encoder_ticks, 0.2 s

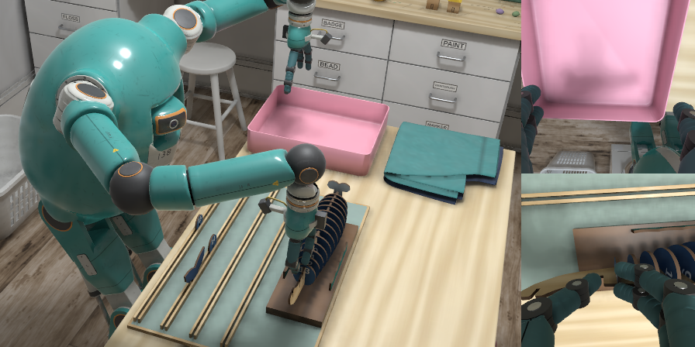R joints 91 68 -55 75 92 -100 -62, 573 -335 121, 0 5 -100, 0 100 5, 12, tips 0 -15 145, 12 14 146, -12 12 145. L joints 77 85 -27 124 -72 110 -28, 372 288 189, 1 0 -100, 0 -100 0, 126, tips 0 75 145, 12 -74 147, -12 -74 147. Torso joints 438. Base. Camera 830 -1384 1062, -25 78 -57, 94 33 4
3087,2827,1419,2905,3093,916,1343,12,0,-15,145,12,14,146,-12,12,145,2924,3010,1737,3456,1234,3300,1733,126,0,75,145,12,-74,147,-12,-74,147,438,0,0,2048

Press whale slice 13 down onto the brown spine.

3094,2829,1400,2903,3100,923,1342,14,0,-15,145,12,15,146,-12,17,148,2927,3009,1737,3454,1234,3301,1734,126,0,75,145,12,-74,147,-12,-74,147,438,0,0,2048
